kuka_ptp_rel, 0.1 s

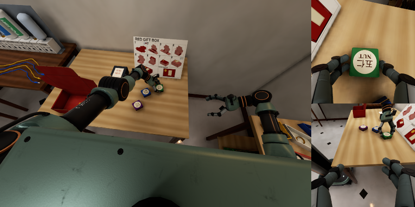R joints 4 41 86 95 -91 0, 440 -293 152, 2 81 -59, 100 -2 1, 90, tips 0 -54 146, 12 53 147, -12 53 147. L joints 54 -6 10 35 -59 -1, 644 45 24, 11 -55 -83, -98 -19 0, 69, tips 0 45 145, 12 -41 147, -12 -40 147. Torso joints 756. Base. Camera 118 6 738, 46 6 -89, 12 -99 0

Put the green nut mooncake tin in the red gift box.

R: GRIP(90.4)
L: PTP_REL {A1 -0.17, A2 0.00, A3 0.34, A4 -0.08, A5 -0.14, A6 0.11}
L: GRIP(60.2)
L: SET_thumb({thumb_x 0.0, thumb_y -1.7, thumb_z 0.0})
L: SET_index({index_x 0.0, index_y 1.4, index_z 0.0})
L: SET_middle({middle_x 0.0, middle_y 1.4, middle_z 0.0})
